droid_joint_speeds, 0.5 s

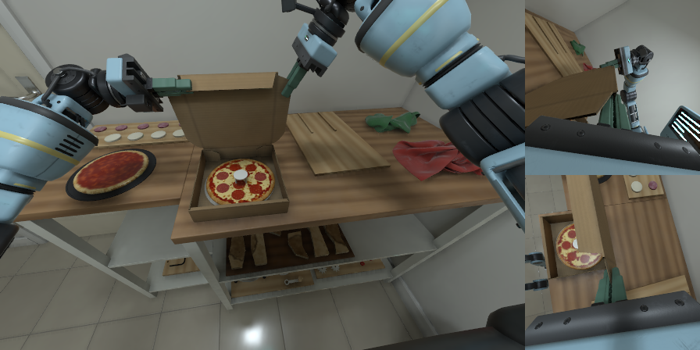R joints 131 22 -65 56 -83 94 -54, 664 -131 230, 18 45 -88, 98 0 20, 2. L joints 105 30 -45 66 -41 69 -10, 636 98 256, -1 -100 0, -61 1 79, 2. Torso joints 349. Base. Camera 216 -11 375, 72 -10 -68, -13 -99 0

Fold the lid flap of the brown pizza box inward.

[0.00, 0.00, 0.00, 0.00, 0.00, 0.00, 0.00, 1.00, 0.00, 0.00, 0.01, 0.01, -0.01, 0.00, -0.03, 1.00, 0.000, 0.000, 0.000, 0.000]
